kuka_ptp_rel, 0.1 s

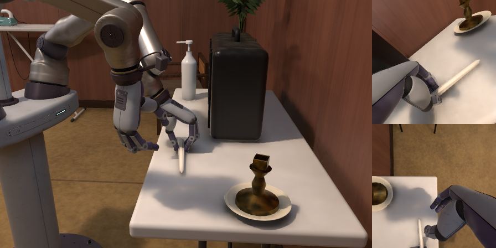R joints -7 49 69 -12 61 123, 640 -171 152, 25 70 -67, -24 -63 -74, 45, tips 16 21 137, 25 82 138, 5 82 138, -15 83 133. L joints -17 61 81 98 -37 -83, 612 55 17, 2 0 -100, -96 -29 -2, 12, tips 17 -35 137, 24 -64 138, 5 -63 138, -13 -62 134. Camera 956 -814 454, -33 87 -36, 93 36 1

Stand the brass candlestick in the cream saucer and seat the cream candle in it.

R: GRIP(44.6)
L: GRIP(0.5)
